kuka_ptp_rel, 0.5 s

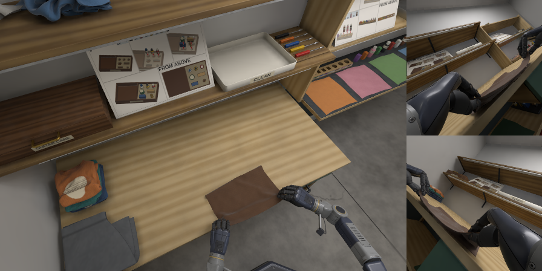R joints -6 -4 22 70 109 -59 -119, 486 -134 43, 64 49 -59, 47 36 81, 0, tips 15 42 125, 22 50 126, 6 50 125, -13 47 122, -27 49 109. L joints 43 -2 -18 67 102 -65 -118, 488 157 41, 64 -49 -59, -47 37 -80, 0, tips 16 -37 125, 22 -50 126, 4 -48 126, -13 -47 122, -27 -49 109. Torso joints 677. Base. Camera 338 322 1063, 50 -22 -84, -42 -91 -1

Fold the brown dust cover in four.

R: PTP_REL {A1 -0.25, A2 -0.51, A3 -0.04, A4 3.64, A5 -3.02, A6 1.73, A7 4.11}
L: PTP_REL {A1 -0.24, A2 -0.45, A3 0.18, A4 3.86, A5 -3.43, A6 1.27, A7 4.67}
